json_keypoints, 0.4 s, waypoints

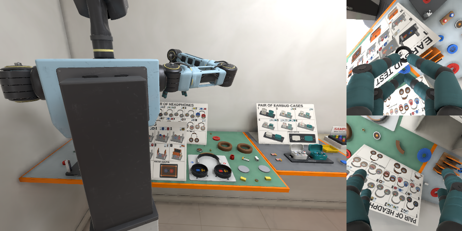R 332 -362 379, 0 0 -100, 0 100 0, 112, tips 19 -66 131, 19 66 131, -19 66 131, -19 -66 131. L 286 -50 321, 0 0 -100, 92 39 0, 9, tips 18 12 130, 19 -14 131, -19 -4 130, -19 5 130. Base. Camera -539 -12 590, 87 -34 -35, -36 -93 0
{"right": {"points": [332.4, -362.0, 499.3, 332.2, -427.6, 379.2, 332.2, -296.0, 379.3], "thumb": [18.6, -65.9, 131.1], "index": [18.6, 65.7, 131.2], "middle": [-18.6, 65.7, 131.2], "ring": [-18.6, -65.7, 131.2]}, "left": {"points": [286.0, -50.1, 440.9, 299.4, -44.2, 321.0, 272.4, -55.6, 320.9], "thumb": [18.2, 11.6, 129.7], "index": [18.6, -13.8, 130.6], "middle": [-18.6, -4.4, 130.0], "ring": [-18.6, 5.1, 130.1]}, "base": [0.0, 0.0, 0.000]}

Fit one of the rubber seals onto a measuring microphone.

{"right": {"points": [332.5, -360.5, 499.7, 332.2, -426.3, 379.6, 332.2, -294.6, 379.7]}, "left": {"points": [328.3, 103.9, 411.5, 336.3, 109.6, 291.5, 319.3, 99.1, 291.6], "thumb": [18.5, -10.4, 117.6], "index": [18.6, 20.3, 108.6], "middle": [-18.6, 27.5, 106.0], "ring": [-18.6, -26.8, 106.1]}, "base": [0.0, -0.1, 0.000]}
